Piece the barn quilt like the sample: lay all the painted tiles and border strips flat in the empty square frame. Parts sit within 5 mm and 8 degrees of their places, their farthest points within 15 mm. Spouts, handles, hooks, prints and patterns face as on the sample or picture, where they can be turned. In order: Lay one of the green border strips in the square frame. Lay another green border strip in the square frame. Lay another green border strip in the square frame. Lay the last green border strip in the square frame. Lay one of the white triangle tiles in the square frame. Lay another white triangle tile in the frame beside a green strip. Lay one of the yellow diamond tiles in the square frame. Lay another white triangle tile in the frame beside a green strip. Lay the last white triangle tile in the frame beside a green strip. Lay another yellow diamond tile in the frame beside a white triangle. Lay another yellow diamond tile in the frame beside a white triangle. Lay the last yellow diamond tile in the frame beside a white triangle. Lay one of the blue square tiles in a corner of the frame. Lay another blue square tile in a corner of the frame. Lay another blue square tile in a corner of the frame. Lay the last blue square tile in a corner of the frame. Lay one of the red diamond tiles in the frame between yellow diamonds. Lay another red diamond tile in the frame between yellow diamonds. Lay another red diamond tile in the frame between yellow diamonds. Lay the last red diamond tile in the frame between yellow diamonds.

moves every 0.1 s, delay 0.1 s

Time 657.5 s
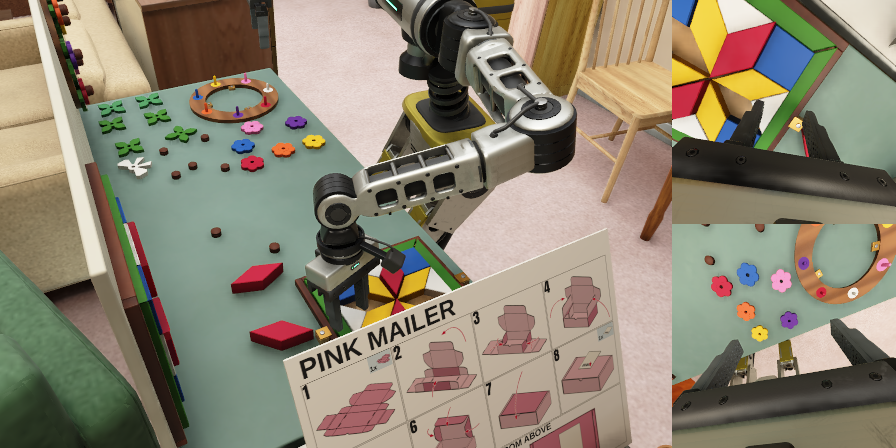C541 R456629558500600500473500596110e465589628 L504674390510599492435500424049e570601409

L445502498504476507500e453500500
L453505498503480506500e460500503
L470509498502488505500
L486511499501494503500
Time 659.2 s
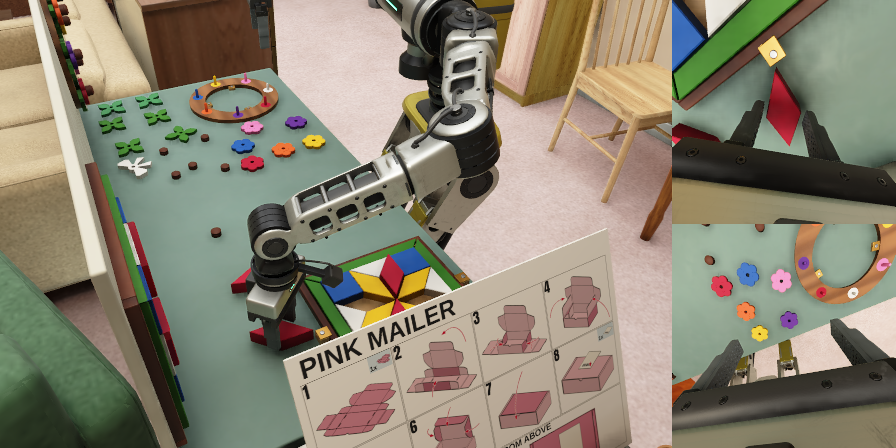C541 R456629558500600500473500596110e465589628 L480683389500600501467501406049e545604409

L500500500500500500460
hold
L500499500
L500495500
L500488500
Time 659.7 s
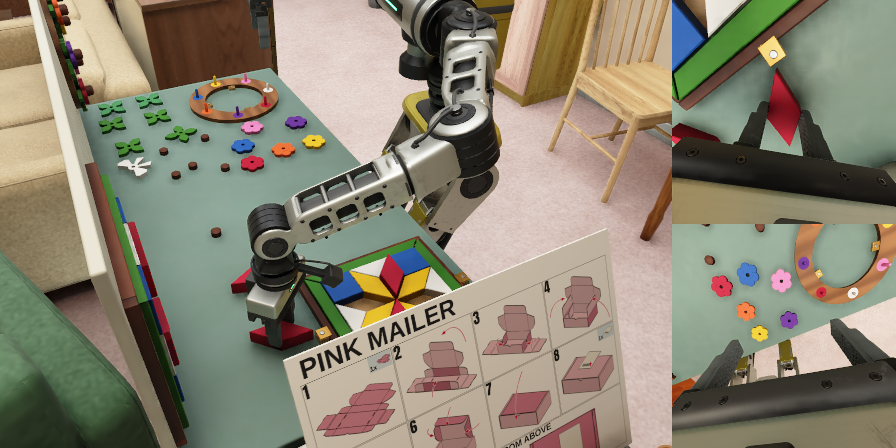C541 R456629558500600500473500596110e465589628 L480683389500600501467501406038e545604409

L501479501
L504474502
L514476506
L525483511
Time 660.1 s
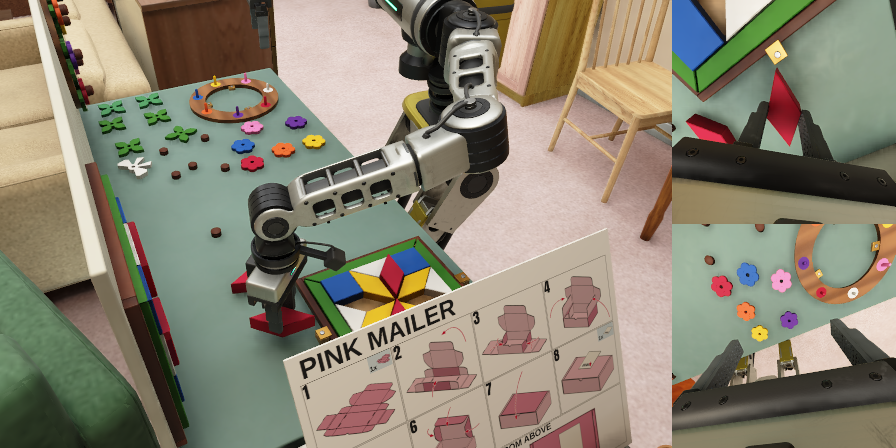C541 R456629558500600500473500596110e465589628 L482673390500600500467500406038e548601409

L534491515500499500500
L540496518
L542498519500499500500
L542499518
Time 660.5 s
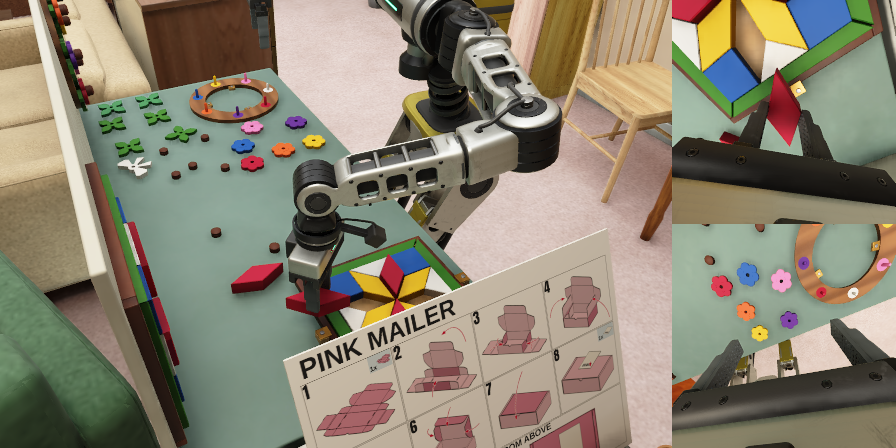C541 R456629558500600500473500596110e465589628 L497669397500600500468500405038e565600408

L539501517500499499500
L533503515500499499500
L521506510
L510508504
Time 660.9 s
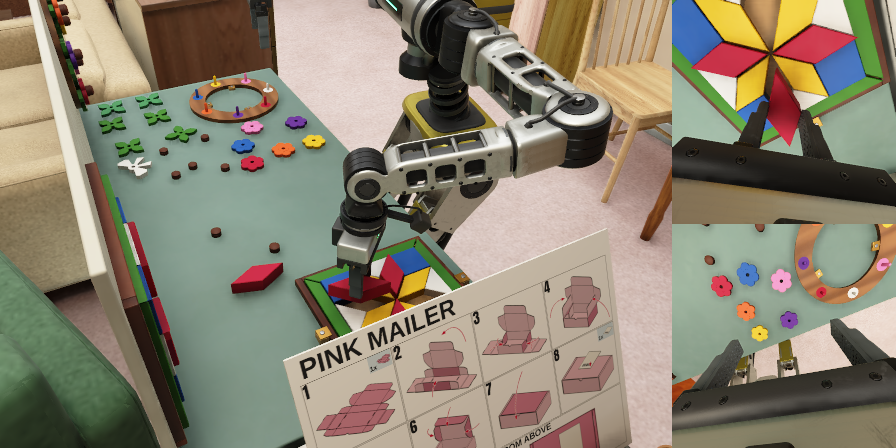C541 R456629558500600500473500596110e465589628 L513670404500600499469499405038e582601412

L504506502
hold
hold
hold
L499502500501499500500
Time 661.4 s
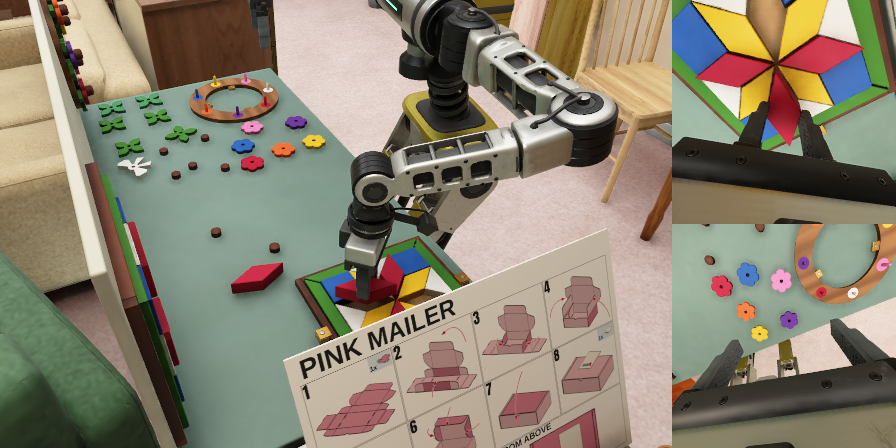C541 R456629558500600500473500596110e465589628 L515672405500600499469500405038e585601413

L499505501
L500510501501499500500
L500514500
L500514500
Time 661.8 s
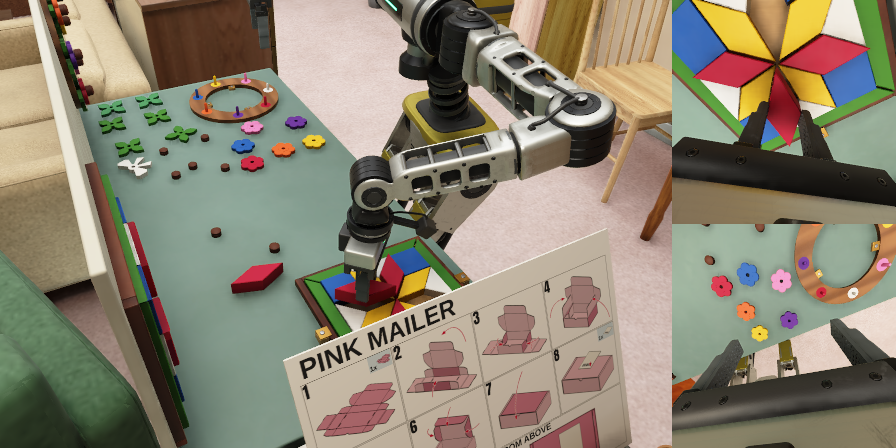C541 R456629558500600500473500596110e465589628 L515675405500600501470501405038e584601412

L500510500
L500507500
L500506499
L500504499
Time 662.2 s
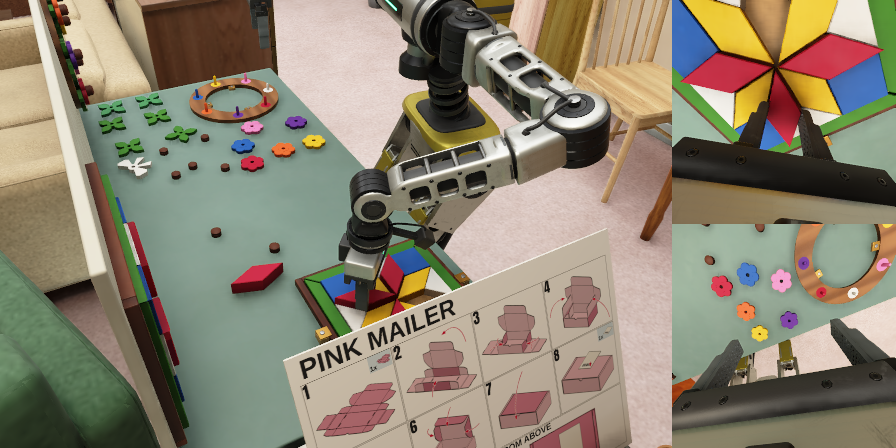C541 R456629558500600500473500596110e465589628 L515679405500600501470501404038e582601412

L500502500500500500510
L500501500500500500505
L500499500
L498494501
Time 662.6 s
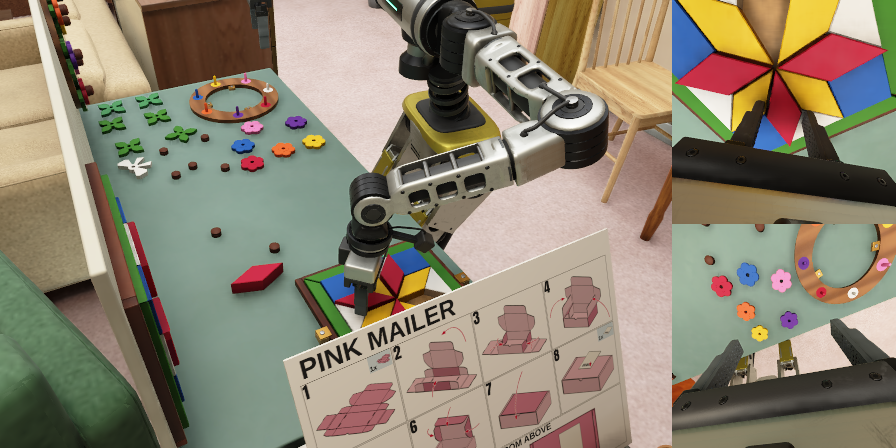C541 R456629558500600500473500596110e465589628 L515681405500600501470501404048e582601412

L495488502500499500500
L484485505500495500500
L472486510500492500506
L462492513500489500500
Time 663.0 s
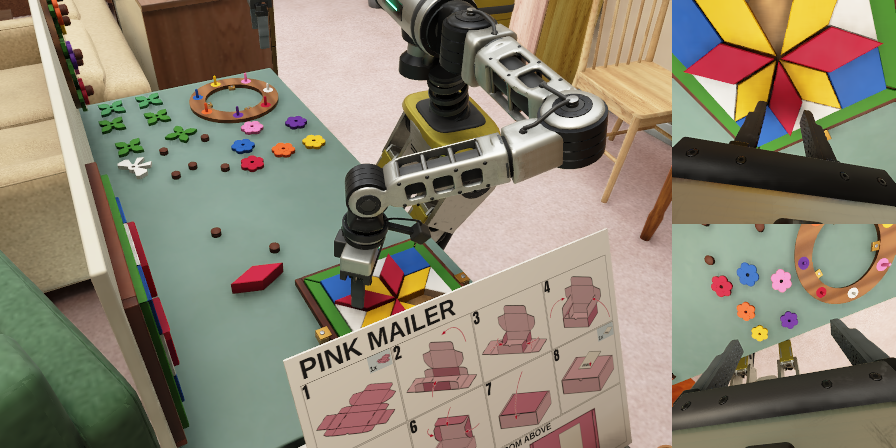C541 R457629558500600500473500596110e465589628 L511676406500600501474501404043e580601411

L455497515499487500500
Re500500499 L453500516499487500500e452497495
L453500516500487500500e452495498
L453499516500486500500e452496502
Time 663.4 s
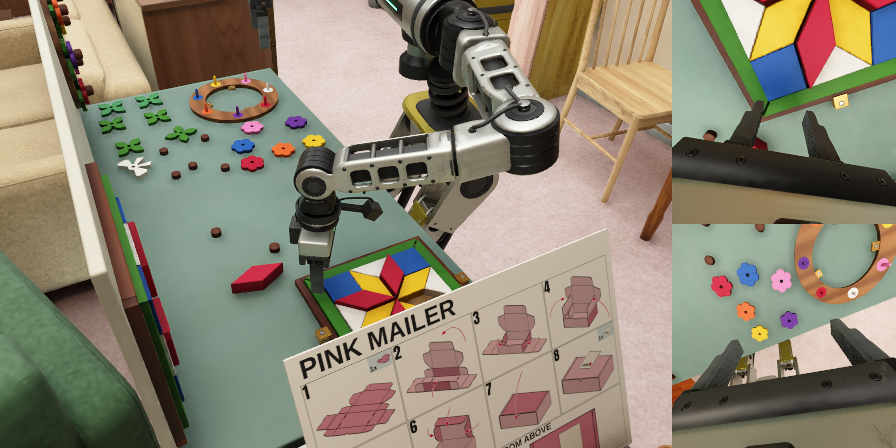C541 R456629558500600500473500596110e465589628 L493674412500600500492500400049e562601408

L455501516500486500500
L458502514500488501500
L465505512500490501500
L478509508499494501500
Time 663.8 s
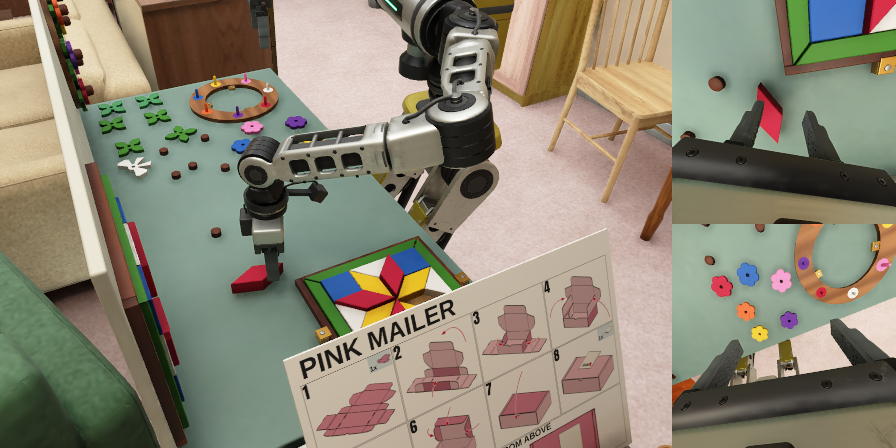C541 R456629558500600500473500596110e465589628 L472675419500600500512500401049e541600410

L490511503499497500500
L497507501500499500500
hold
L500500500
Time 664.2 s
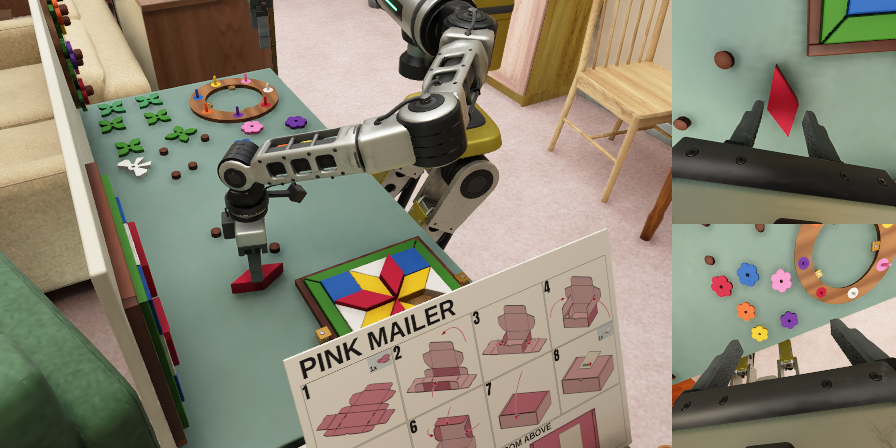C541 R456629558500600500473500596110e465589628 L466678421500600500519500402049e534602412

hold
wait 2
L501504500
L501508501
L501510501
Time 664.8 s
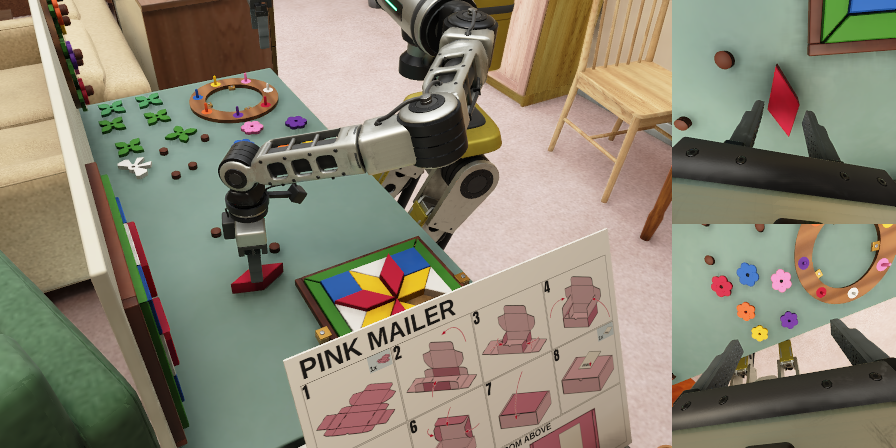C541 R456629558500600500473500596110e465589628 L466679421500600500518500402049e535602412

L500510501
L500506500
L500502499
hold
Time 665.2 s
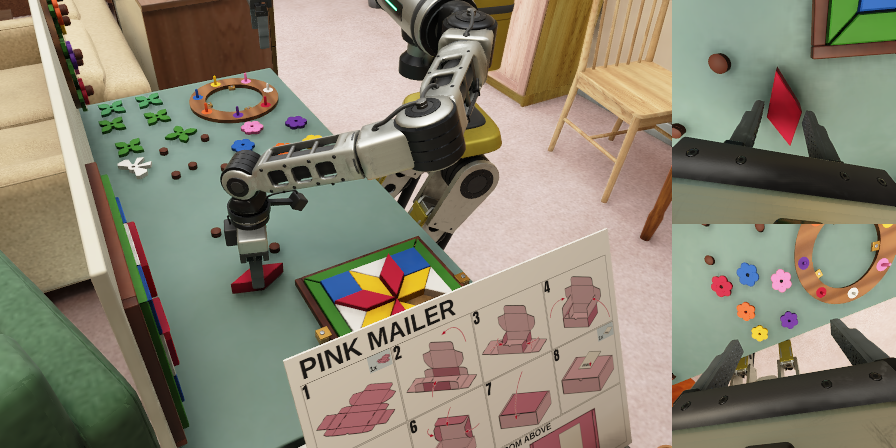C541 R456629558500600500473500596110e465589628 L466683421500600500518500402049e534603412

L500500500500500500460
L500500500500500500460
L500500500500500500461
hold
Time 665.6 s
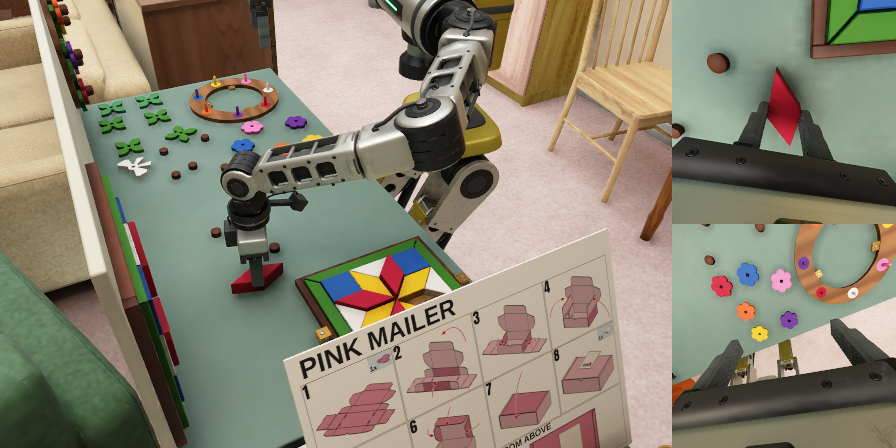C541 R456629558500600500473500596110e465589628 L466683421500600500518500402038e534603412

L500497500
L500491500
L501482500
L503473500500501500500
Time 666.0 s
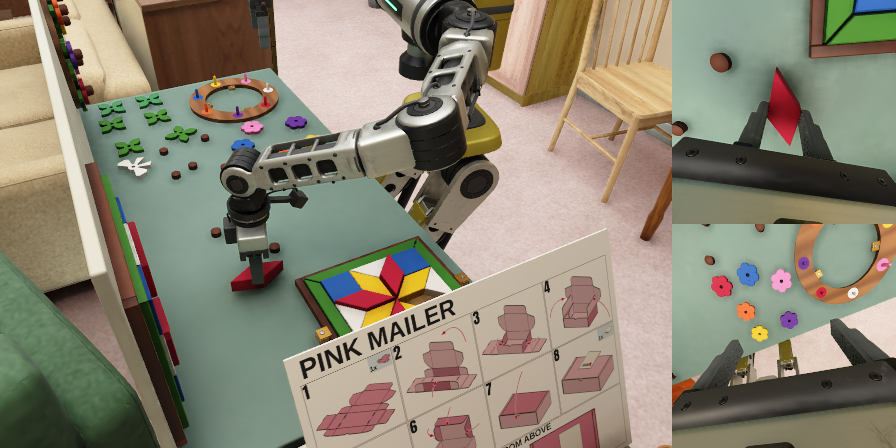C541 R456629558500600500473500596110e465589628 L467680421500600500518500402038e534603412

L513473498500503500500
L527481495500505500500
L539490492500507500500
L546496491500508500500
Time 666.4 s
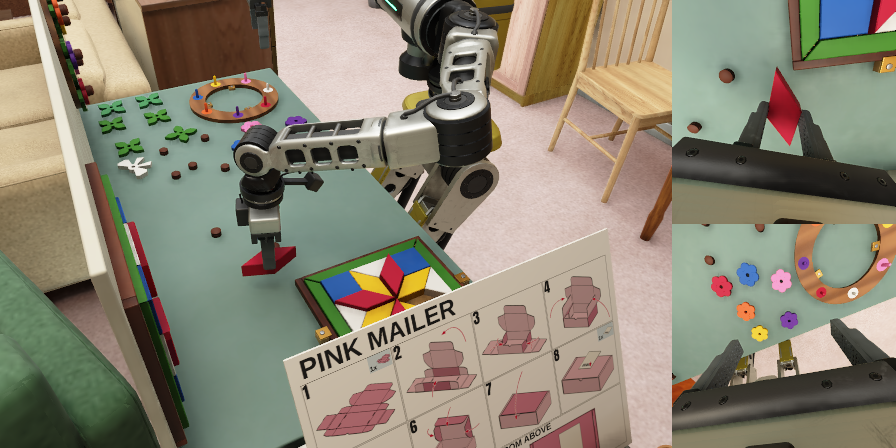C541 R456629558500600500473500596110e465589628 L475670420499600500512500401038e543600410

L548498490500509499500
L548499491500509499500
L548500491500509500500
L549500490501509500500
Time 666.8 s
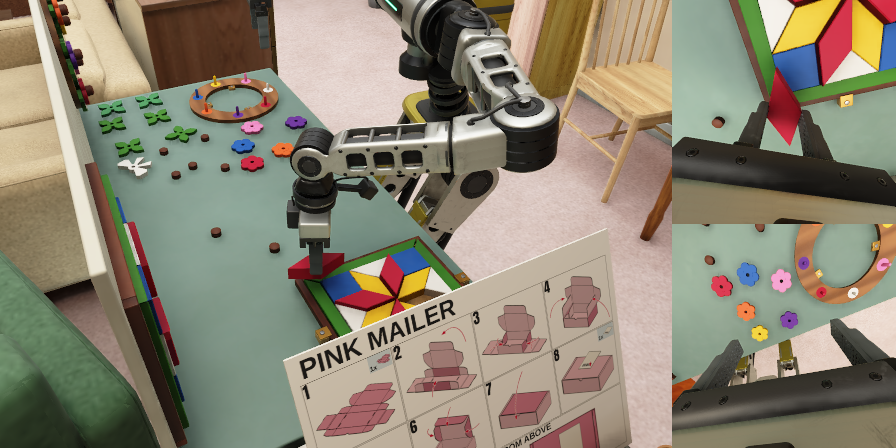C541 R456629558500600500473500596110e465589628 L496670416499600499499499400038e564600408

L549499490501509499500
L549499491500509499500e549506517
L549500491500509499500e548507520
L549500491500509500500e546505524
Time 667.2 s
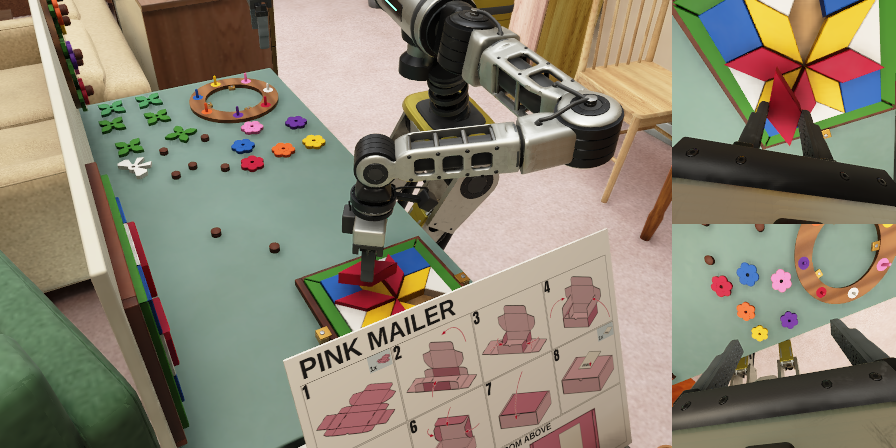C541 R456629558500600500473500596110e465590628 L518669412499600500485500401038e587602414

L547500491500509500500e542503526
L544501491500508499500e537502526
L534504493500506499500e525500520
L519508496500504500500e512500511
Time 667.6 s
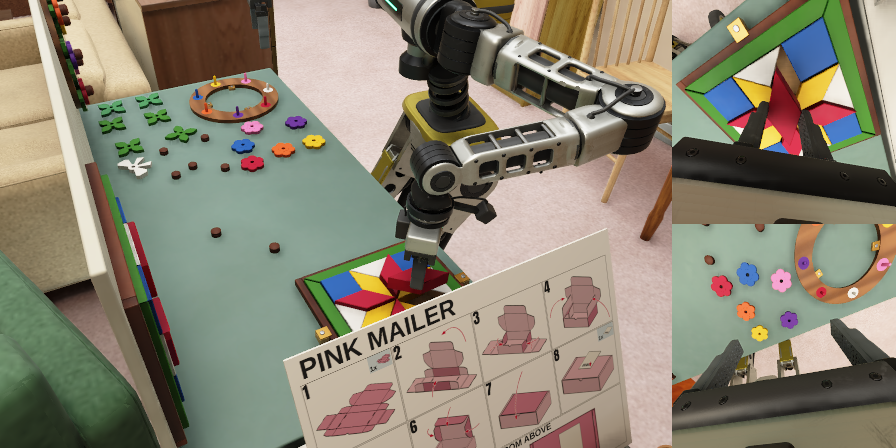C541 R456629558500600500473500596110e465589628 L538670408500600500473500404038e606604425

L508508498e505502505
Le501500501
hold
hold
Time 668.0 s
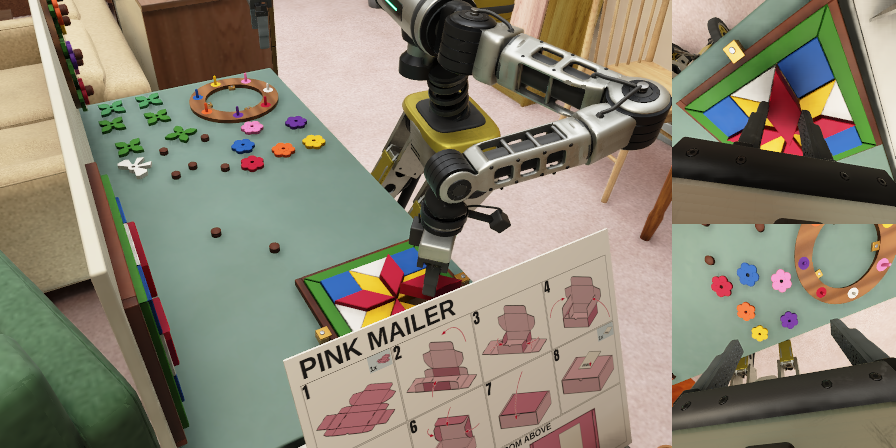C541 R456629558500600500473500596110e465589628 L542672407500600500470500405038e610604429

hold
L499502501
L498505501
L499510501
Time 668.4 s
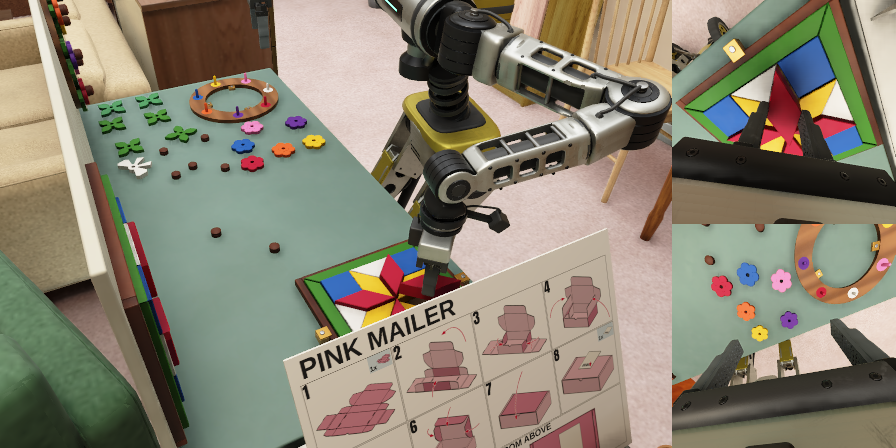C541 R456629558500600500473500596110e465590628 L541673407500600500470500405038e609604428

L500514500
L500513500
L500510500
L500508500
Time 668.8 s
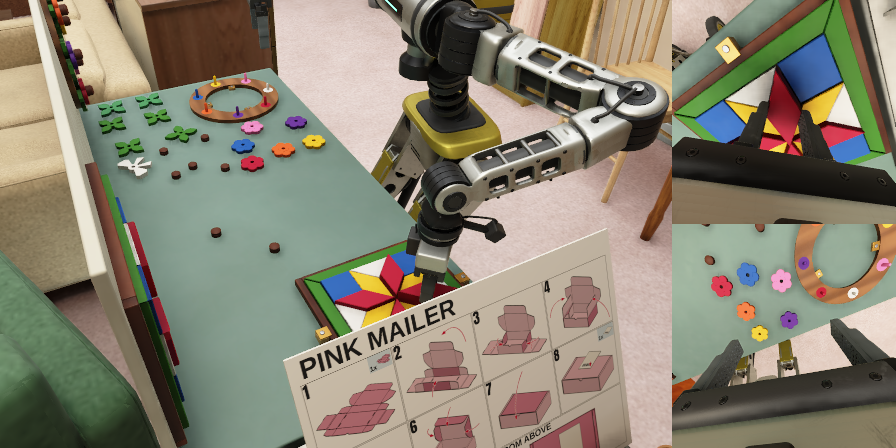C541 R456629558500600500473500596110e465590628 L541678407500600500470500405038e608603427

L500506500
L501504500
L500502499500501500510
L500501500500501500505
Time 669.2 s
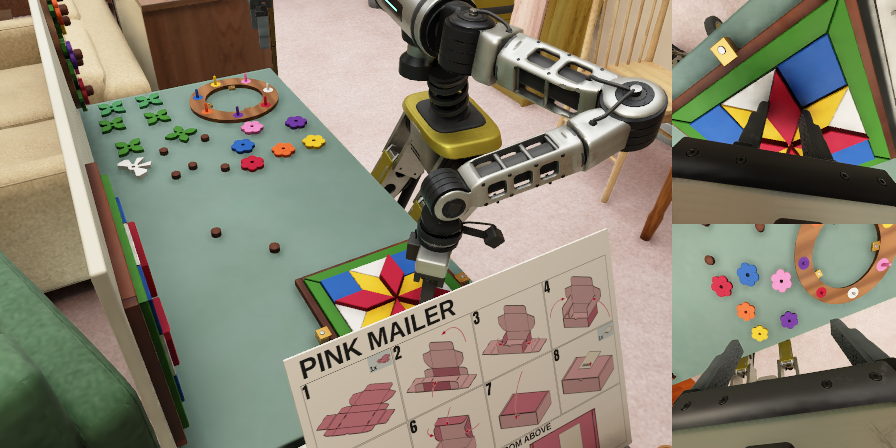C541 R456629558500600500473500596110e465590628 L541681407500600500470500405038e607603427

L500500500
hold
R500500501 L500499500
R502502505 L499494500e502504502
R504505512 L498487501
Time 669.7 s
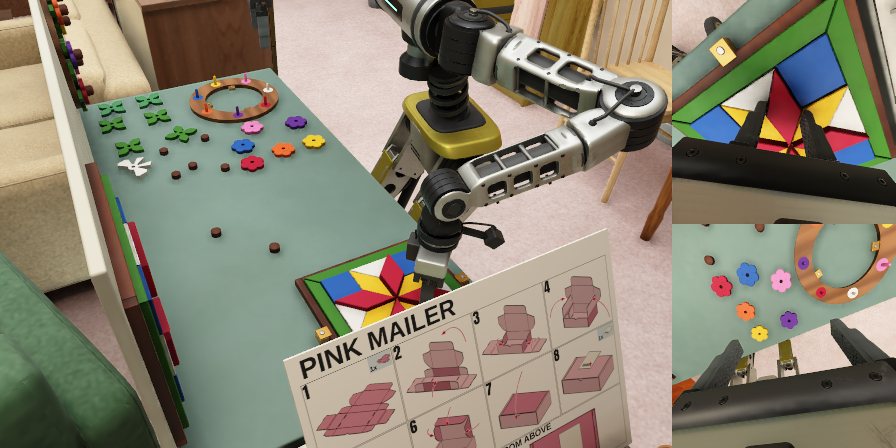C541 R457629559500600500473500596110e465590628 L541680407500600500469500405043e607603426

R508509523 L491477506
R511513533 L483469510500500500527
R513515540 L475466514
R514516543 L469467516
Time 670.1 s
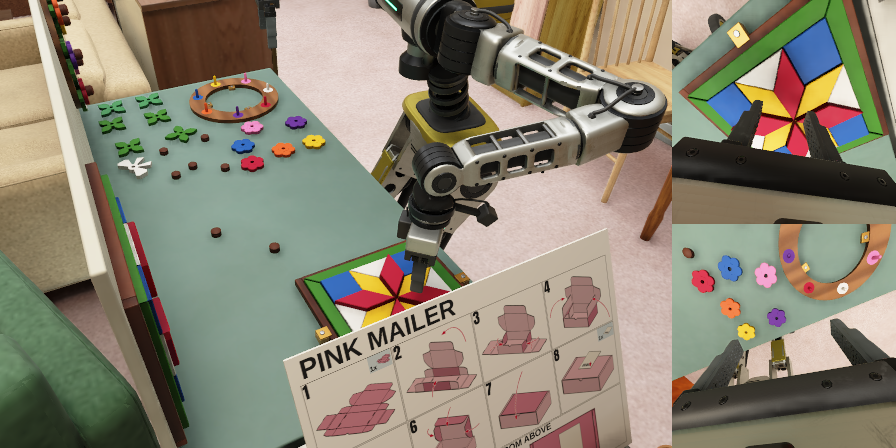C541 R460633570500600500473500596110e471593638 L536669410499600500469500405067e607603426

R514517544 L467468517500500499500e471501480
R514517544 L469470518
R515517543 L480472522
R515516543 L493474525
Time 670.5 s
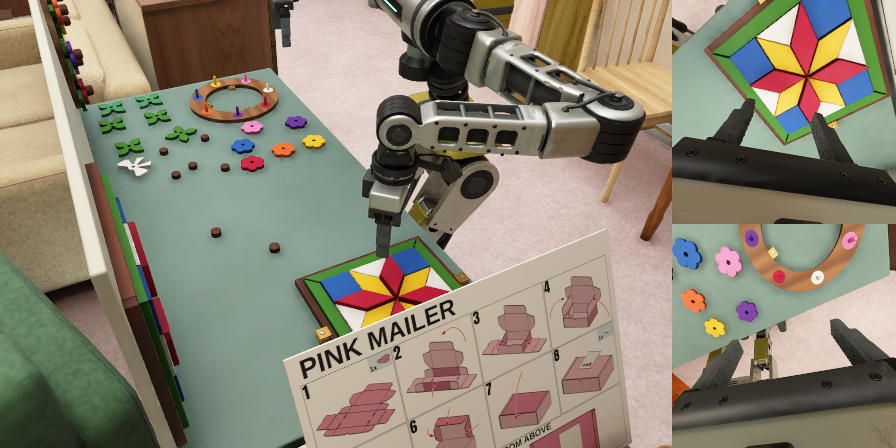C541 R466641590500600500473500596110e491598654 L522655418500600500469500405070e596603418

R514515541 L506479526
R512514536500500500500 L513486525
R509511526 L511496518
R505506516 L506503510
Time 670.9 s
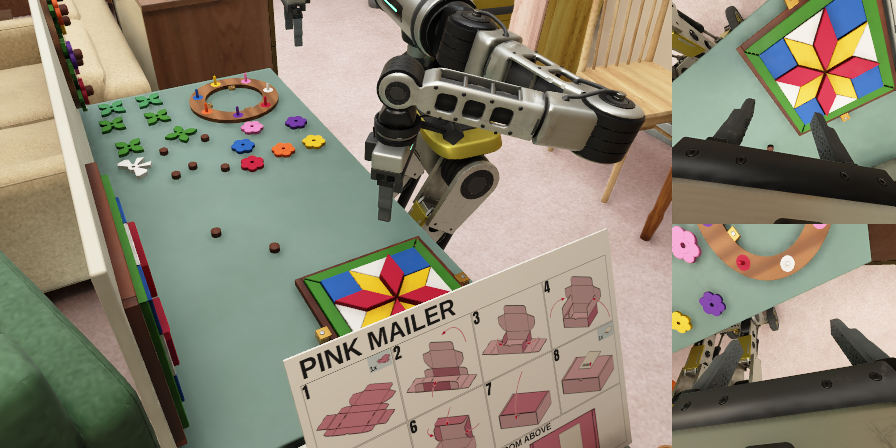C541 R472647607500600500473500596110e515600663 L525647429500600500469500405070e595603418

R501502507 L502504503
R500501502
hold
L500500500
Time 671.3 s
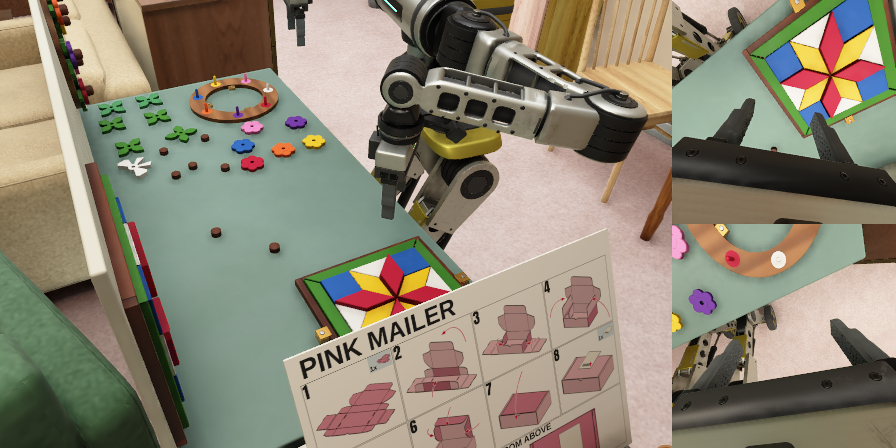C541 R473649610500600500473500596110e520600664 L526648431500600500469500405070e596603418

hold
hold
hold
hold
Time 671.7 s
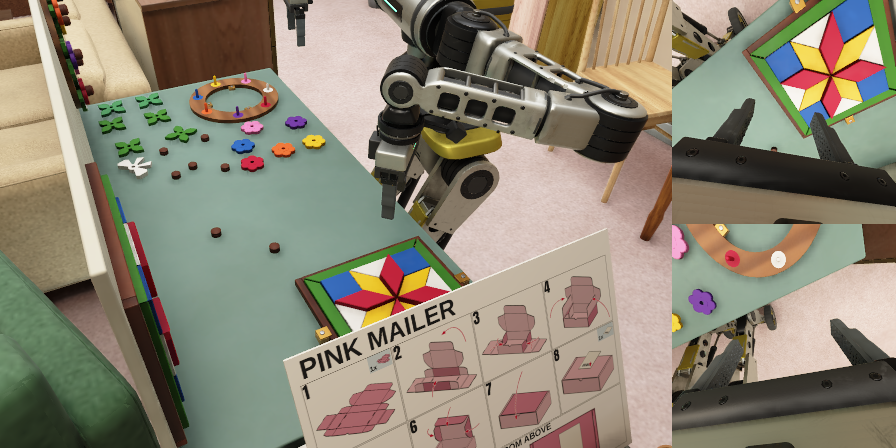C541 R473649610500600500473500596110e520600664 L526648431500600500469500405070e596603418

hold
hold
hold
hold
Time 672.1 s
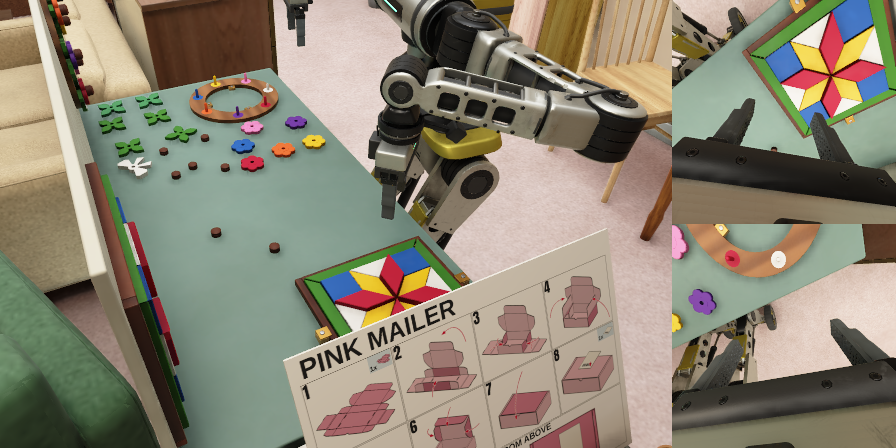C541 R473649610500600500473500596110e520600664 L526648431500600500469500405070e596603418

done
